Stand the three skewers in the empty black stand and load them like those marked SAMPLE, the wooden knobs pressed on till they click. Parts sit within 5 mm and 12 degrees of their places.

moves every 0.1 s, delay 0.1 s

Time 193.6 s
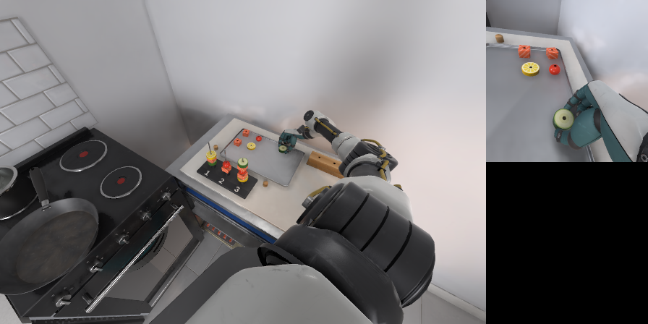C550 R549661410466592482454500589022t515519624i515569625m507544567r490541560l479541554e575587323 E457550

R495479498500498500500
R485471497500494500500
R472469494499489501500
R459467488499485501500
R454467482499483501500
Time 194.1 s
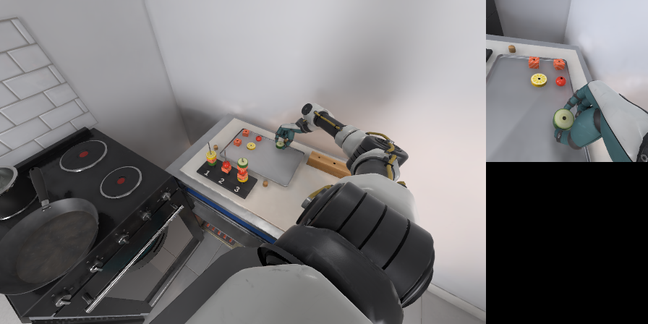C550 R542652409467592479446500584022t515519624i515569625m507544567r490541560l479540554e578583323 E457550

R452468476500483500500
R452468475500484500500
R451469474500484500500
R451470475500484500500
R450470474500484500500
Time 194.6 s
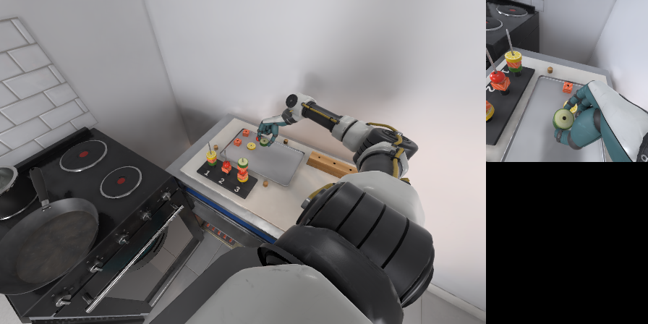C550 R520638398474592471425500567022t515519624i515569625m507544567r490541560l479540554e580577324 E457550

R450470474500484500500
R451471474500484500500
R451471475500484500500
R451471475500484500500
R453472475500485500500
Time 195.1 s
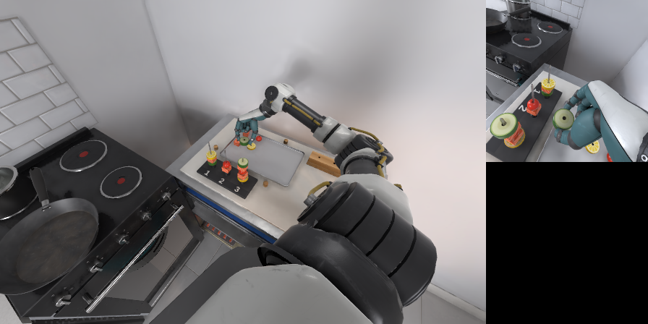C550 R498625387483592465411500545022t515519624i515569625m507544567r490541560l479540554e573585326 E457550

R461477479500487500500
R471483484500490500500
R484490491
hold
hold
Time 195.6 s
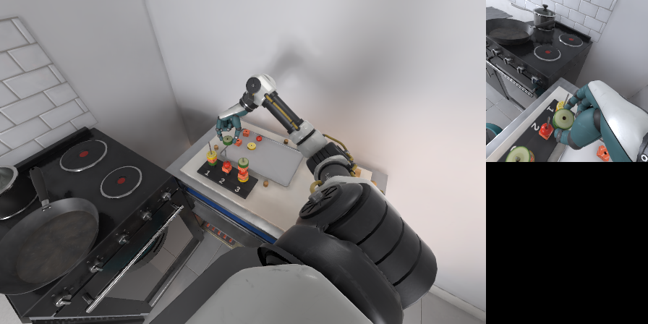C550 R484617379489592463405501530022t515519624i515569625m507544567r490541560l479540554e558595329 E457550

hold
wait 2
R499499498
R500499499
R500499499
hold
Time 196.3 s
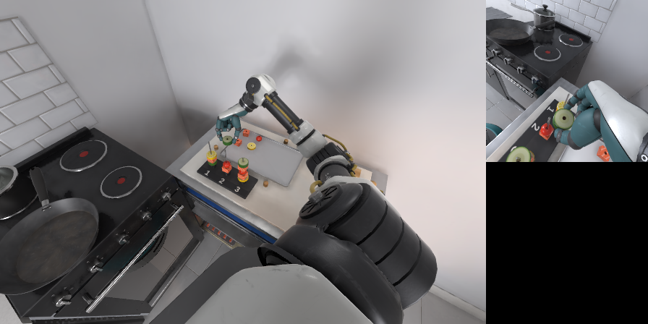C550 R484617379489592463405500530022t515519624i515569625m507544567r490541560l479540554e558595329 E457550

hold
R496499490
R493500482
R492502479
R494504483t501506499m500501499r500501499
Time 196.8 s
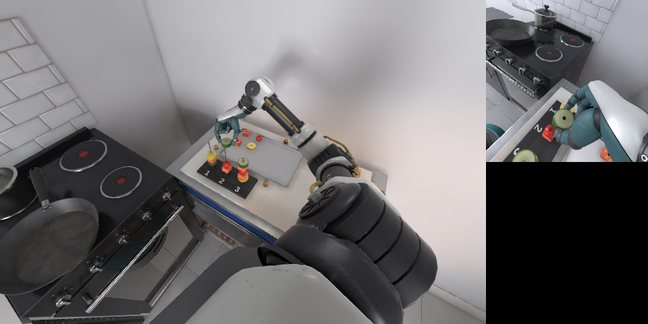C550 R483617376489592463405500530022t515519624i515569625m507544567r490541560l479540554e559595328 E457550

R496506490
R498508495
R499509499
R500510499
R500516499
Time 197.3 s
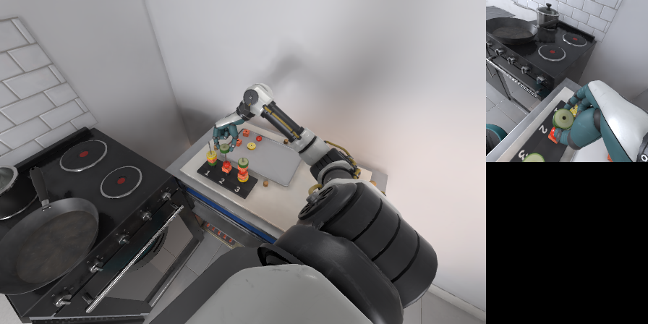C550 R481621373489592463405500530022t515519624i515569625m507544566r490541559l479540554e560597326 E457550

R500523498
R499532498
R499535499
R499530499
R499519499
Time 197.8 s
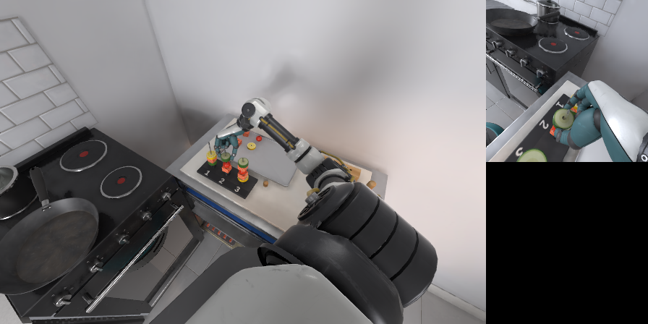C550 R481635373489592462405500530022t515519624i515569625m507544566r490541559l479540554e558603322 E457550

R500508499
R500503499
hold
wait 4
R499497499
hold
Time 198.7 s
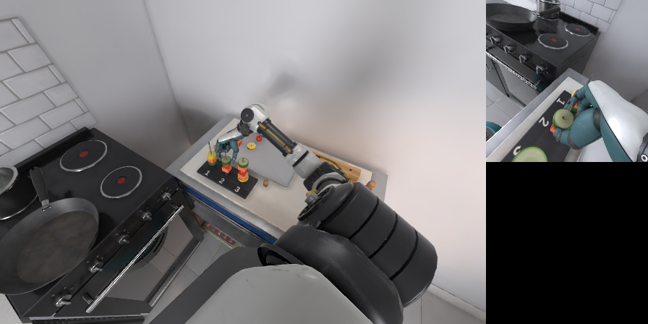C550 R481639373489592463405500530022t515519624i515569625m507544566r490541559l479540554e556605321 E457550

hold
hold
R500497499t500504500i500495499
R500496499t500501500i500498500
R500495499t500499500i500501500
R500494500t500497500i500503500
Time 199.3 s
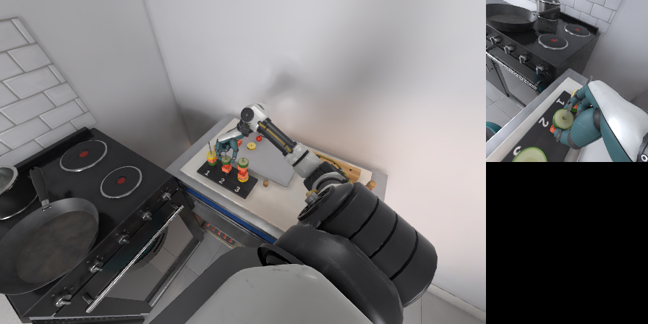C550 R481638373489592463405500530023t515519625i515569625m507544566r490541559l479540554e557605321 E457550

R503491506501501500500t500495500i500505500
R507489514501504500500t500489500i500514500m500499504r500500502l500500502
R511494530503508499500t500493500i500512500m500499505r500500503l500500503
R514503543505512498500t500497500m500500506r500500504
R514512553506514498500m500500504
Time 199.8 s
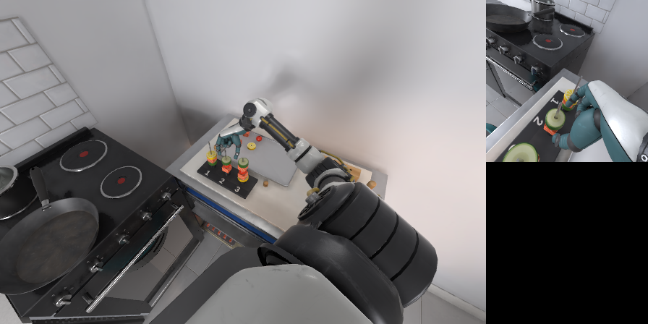C550 R484635378487593465406500534038t515509625i515582626m507543569r490541561l478540555e557602323 E457550

R513517556506515497500r500500502l500500502
R512519557506515497500m500500502r500500502
R511520557506515496500
R511520555506514496500r500499501l500499501
R510518551506513496500r500499501
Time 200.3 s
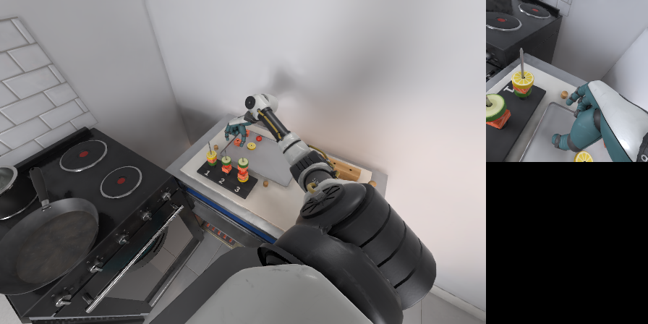C550 R490643405484596476417500555039t515510625i515584625m507544574r490541565l478540558e545601329 E457550

R508514539505511497500l501499501
R505509525504507497500
R503504512503504498500
hold
hold
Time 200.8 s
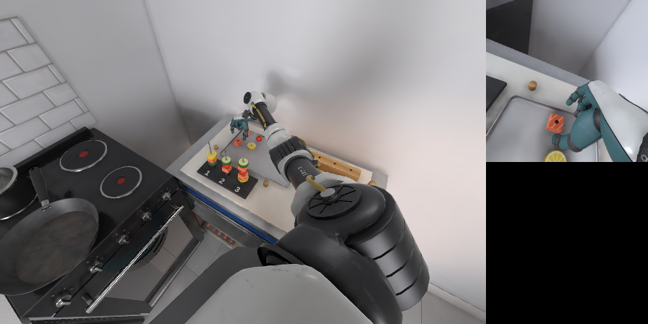C550 R494650422486598484426500567039t515510625i515584625m507544574r490540566l479539559e531595336 E457550

hold
R500497498500500500500
hold
hold
R498505495t500504500i500495500
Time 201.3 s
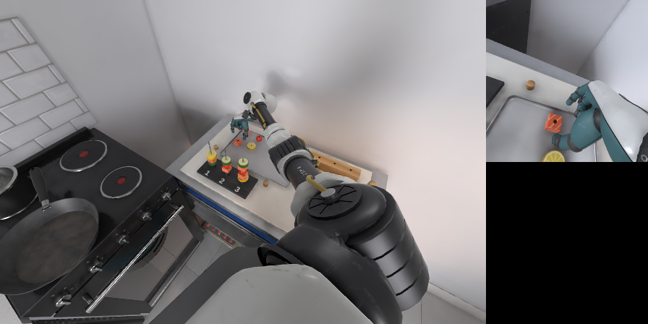C550 R494650422486598484426500567039t515510625i515584625m507544574r490540566l479539559e531594336 E457550

R497512493
R496518492i500495500
R497517494t500503500i500495500
R498515495t500503500i500495500
R500511497t500504500i500495500
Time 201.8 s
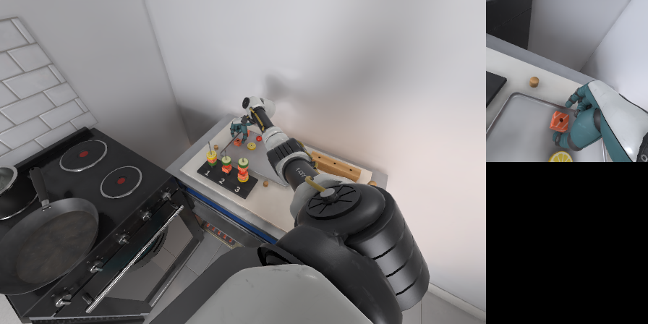C550 R493656421486598484426500567032t515514625i515578626m507544574r490540566l479539559e530596335 E457550

R500506498t500504500i500495500
R500501498t500505500i500495500
Rt500505500i500495500
Rt500505500i500494500
Rt500505500i500494500
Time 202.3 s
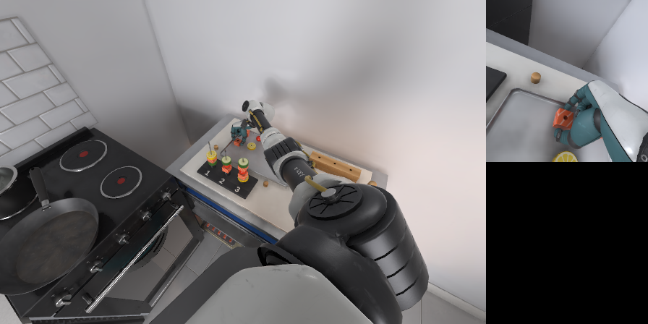C550 R493659420486598484426500567022t515520625i515570626m507544574r490540566l479539559e528595335 E457550

Rt500505500i500494500
Rt500502499i500497499
Rt500506498i501494498m500500498r500500499l500500499
Rm500500497r500500497l500500497
Rt500507499i501494499m500500497
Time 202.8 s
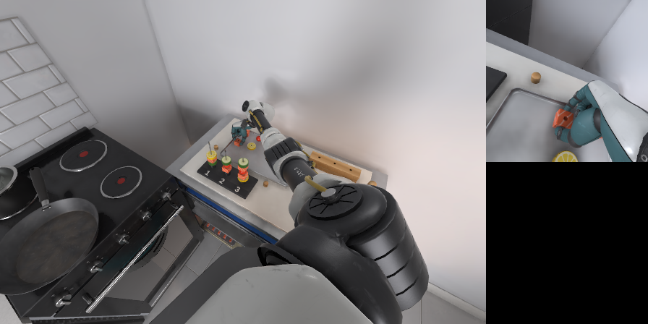C550 R493659421486598484426500567017t515523624i515566625m507544574r490540566l479539559e528596336 E457550

Rm500500497r500500497l501500497
R500497497m500500497r500500497l501501498
Rm500500497l500501498
R501497497
Rm500500497r500501498l500501499
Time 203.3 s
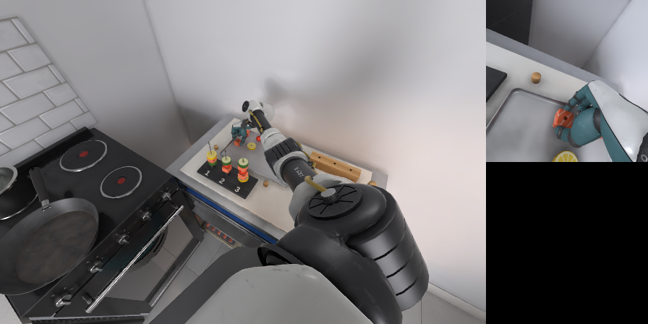C550 R493659420486598484426500567016t515524624i515565626m507544569r490540561l479540555e528596335 E457550

hold
hold
R499489497
R499480496
R495469492501499500500
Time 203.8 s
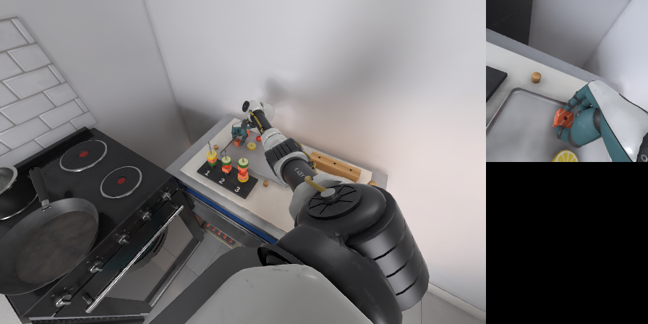C550 R493659420486598484426500567016t515524624i515565626m507544566r490541559l479541554e529596335 E457550

R491464485500498500500
R484459476500497500500
R479458470500496500500
R475457466500495500500
R474457465500494500500
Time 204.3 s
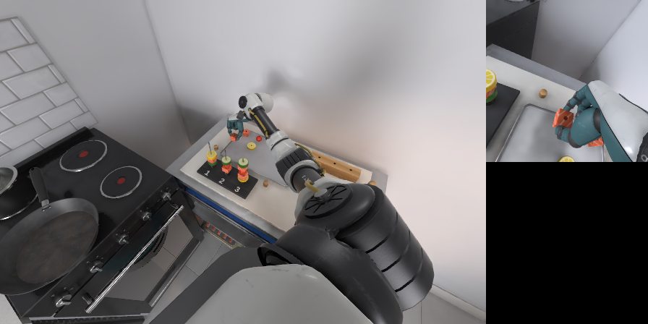C550 R488643413487598485424500565016t515524624i515565626m507544566r490541559l479541554e538602330 E457550

R473457464499494500500
R473458463499494500500
R473459464499494500500
R474461465500495500500
R479467471500496500500
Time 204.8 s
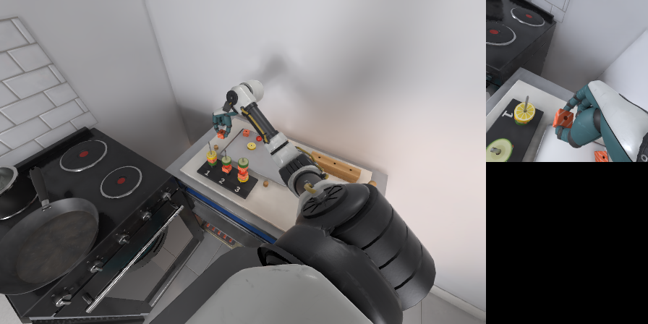C550 R475624397488598483418500558016t515524624i515565626m507544566r490541559l479541554e539605327 E457550

R484476477500497500500
R491486487
hold
hold
hold
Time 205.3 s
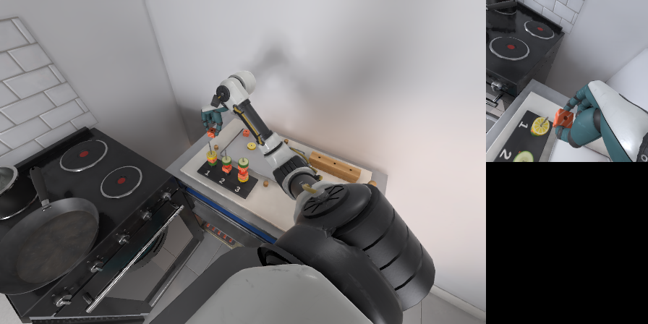C550 R469615389489598483416500554016t515524624i515565626m507544566r490541559l479541554e535606327 E457550

hold
hold
R500499499500499500500
R499499499
hold
hold
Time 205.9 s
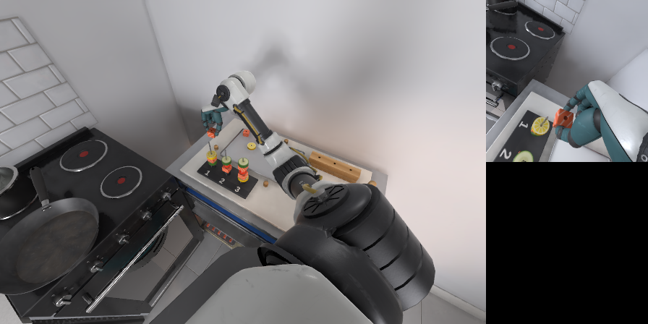C550 R469615389489598483416500554016t515524624i515565626m507544566r490541559l479541554e535605327 E457550

hold
R496499491500503500500
R491499485500506500500
R489501482500509500500
R491502485500509500500t501506499
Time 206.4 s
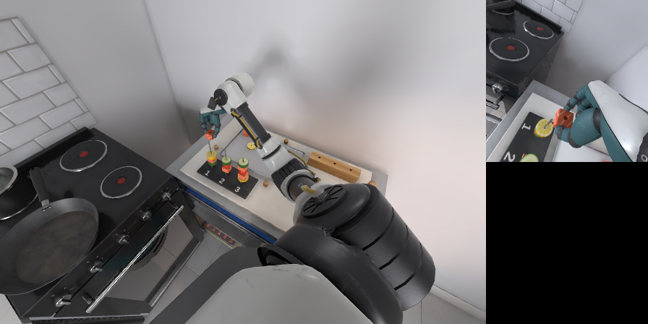C550 R467615386489598483418500557016t515524624i515565626m507544566r490541559l479541554e534607326 E457550

R495506491500506500500
R498508495
R500508499
R500509499
R500514499
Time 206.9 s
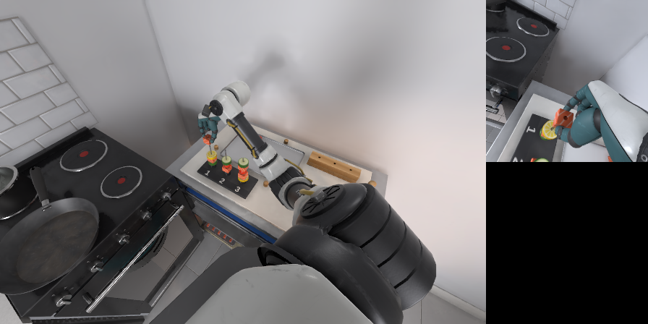C550 R465619383487598484422500563016t516524624i515565626m507544566r490541559l479541554e532611322 E457550

R499521498
R499531498
R500536498
R500532499
R500521499
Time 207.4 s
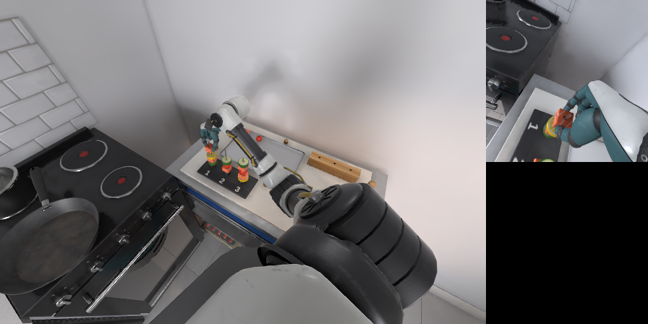C550 R465632383487598484422501563016t516524624i515565626m507544566r490541559l479541554e533615317 E457550

R500509499
R500502498
hold
hold
hold
R500497499t500503499i500497499
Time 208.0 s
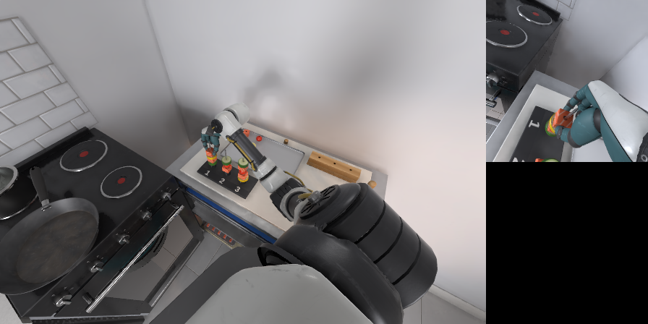C550 R465636383487598484422500563016t516524624i515565626m507544566r490541559l479541554e533617315 E457550

R500496499t501500500i500499500
R500494499t500498500i500502500
R500493500t500496500i500504500
R502490504500502500500t499490500i500513500m500500502r500500502l500499501
R506489510500505500500t499479500i500523500m500500505
R516494518500509500500t500484500m500500506l500500503
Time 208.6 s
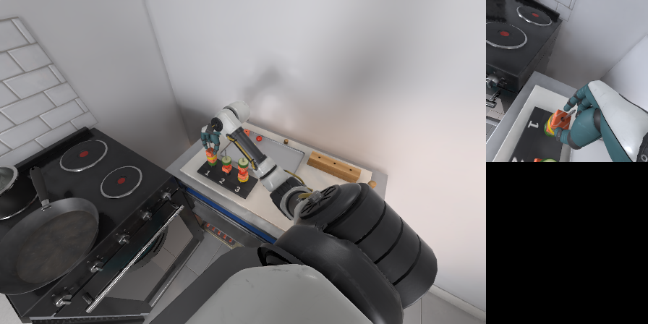C550 R465634384487598484422500563024t516519624i515571626m507544567r490541560l479541554e533616316 E457550

R526502526501513500500m499500505r500500502
R538511529500516500500l500500503
R545516529500518500500t500499500m500500502r500500502
R548518527500519500500r499500502
R548518527501519500500m500500501
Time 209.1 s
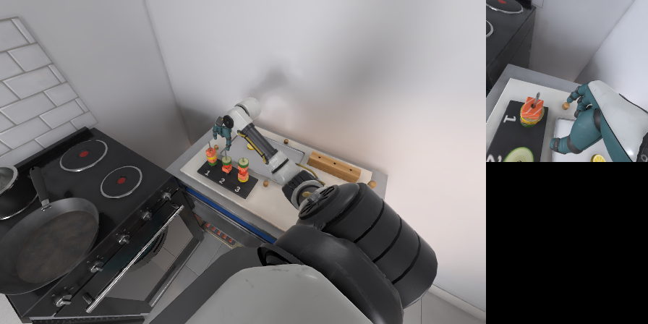C550 R478637396484598486437501578049t516503624i515590626m506544573r490541563l478540558e544612319 E457550

R547519527501519500500r500500502l500499501
R547520527501518500500
R547520527500518500500l501499501
R545518525500517500500r500499501
R537514521500515500500
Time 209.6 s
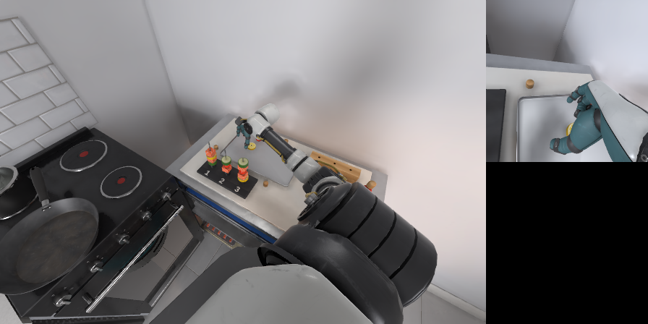C550 R501646409480598492463500593050t515502624i515590626m506544574r490541565l478539559e557607319 E457550

R527510515501511500500
R514505508501506500500
hold
hold
hold
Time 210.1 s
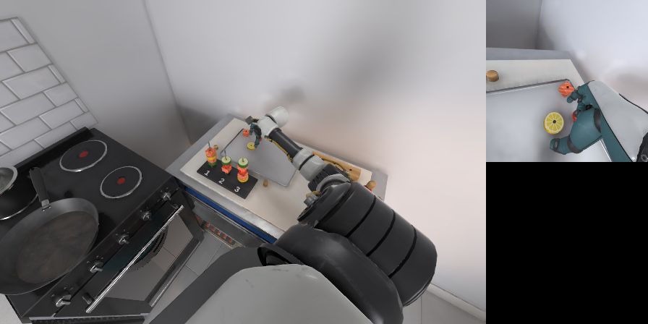C550 R512651416479598495478500598050t515502624i515590626m506544574r490540566l479539560e559605319 E457550

hold
hold
R496505498500500499500t500505500i500496500
R494512498
R493518497
R495518498t500504500i500496500
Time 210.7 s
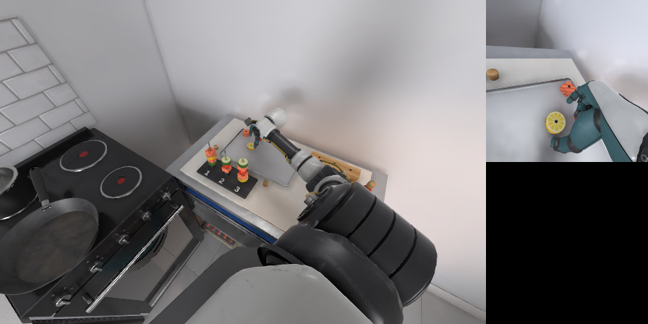C550 R511654415480598495478500598045t515506624i515587626m506544574r490540566l479539560e557607319 E457550

R497517498t500504500
R499513499t500504500i500496500
R500507499t500504500i500496500
Rt500504500i500496500
Ri500496500
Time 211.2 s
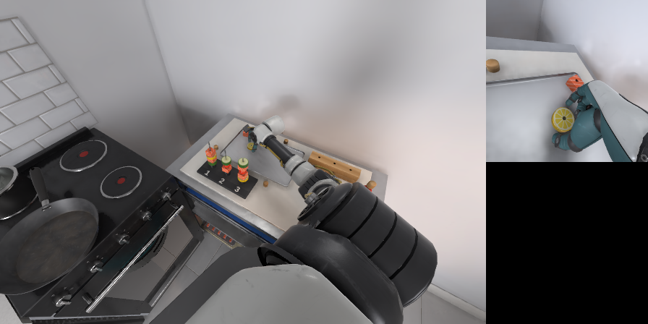C550 R510661415480598495478500598037t515511624i515582626m506544574r490540566l479539560e553610317 E457550

Rt500503500i500495500
Rt500503500i500495500
Rt500504500i500494500
Rt500504500i500494500
Rt500504500i500494500
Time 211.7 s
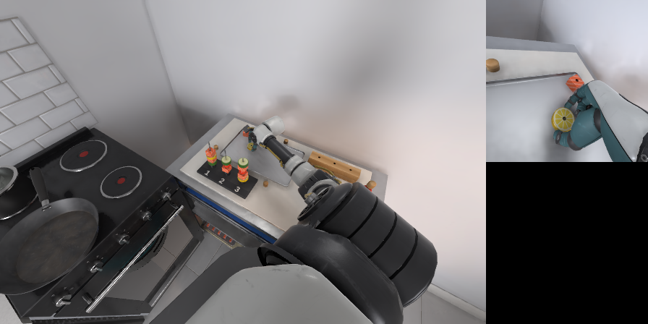C550 R510661415480598496478500598027t515517625i515574626m506544574r490540566l479539560e553610317 E457550

Rt500501500i500497500
R499493498t500506499i500494498m500500498r500500498l500500498
R499483498m500500497r500500497
R496470492500503499500t500508499i500493499m500500497r500500497l501500497
R492459481500506499500m500500497r500500497
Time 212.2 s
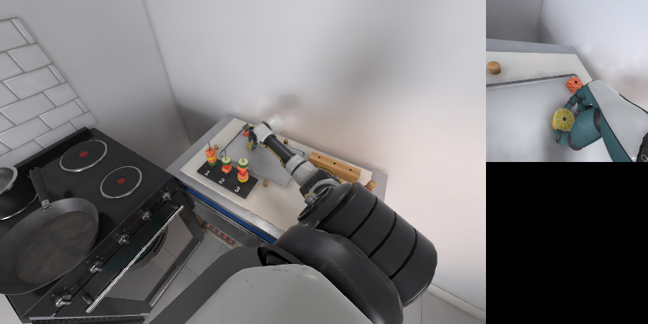C550 R510658415480598496478500598025t515518624i515572625m506544572r490540564l479539558e554609317 E457550

R487455468500509499500m500500497r500500497l500500498
R483453460500511500500m500500497l500501498
R481456456500513500500
R479457454500513499500m500500498r500501499l500501498
R479459453499513499500
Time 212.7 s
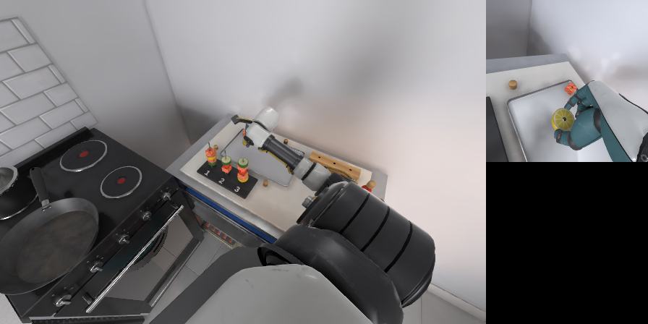C550 R503638400481598500495499600024t515518624i515571626m506544568r490540561l479540555e563608314 E457550

R478459453499514499500
R478460453499514500500r499501499
R476462451499513500500
R478470456499510501500
R480480464499507501500
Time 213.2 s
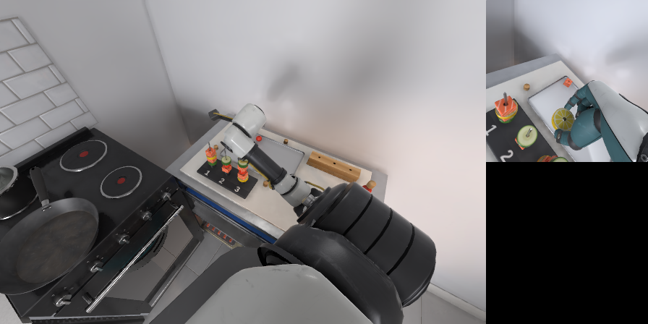C550 R493620378481598504516500599024t515518624i515571626m506544567r490541559l478540553e549618307 E457550

R485490477500505501500
R491496488
hold
hold
hold
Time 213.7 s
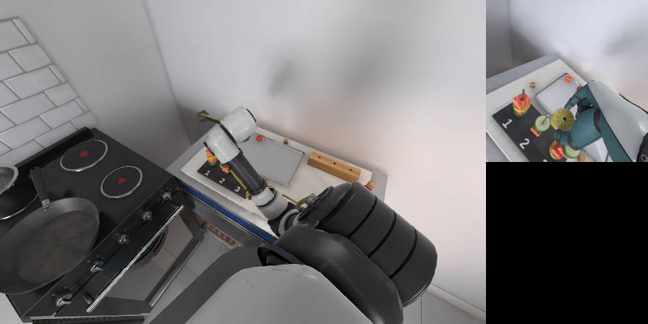C550 R489617371480598505522500598024t515518624i515571626m506544567r490541559l478540553e531625300 E457550

hold
hold
R498498499
hold
R498499500
